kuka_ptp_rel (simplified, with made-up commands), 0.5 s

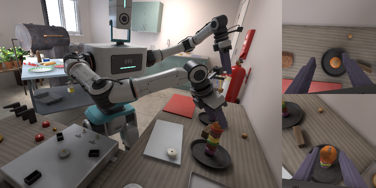R joints 82 5 -64 65 -103 72 -10, 610 112 187, 27 55 -79, 90 -43 0, 50. L joints 130 64 -99 94 88 -105 -120, 489 438 332, 32 23 -92, 57 -82 -1, 65. Torso joints 372. Base. Camera 762 -461 490, -68 63 -39, 66 75 6

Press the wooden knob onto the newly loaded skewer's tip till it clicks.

R: PTP_REL {A1 0.64, A2 16.75, A3 4.35, A4 23.31, A5 3.27, A6 7.46, A7 11.18}
L: PTP_REL {A1 -3.51, A2 -7.00, A3 -3.94, A4 -6.36, A5 -5.56, A6 7.21, A7 4.34}
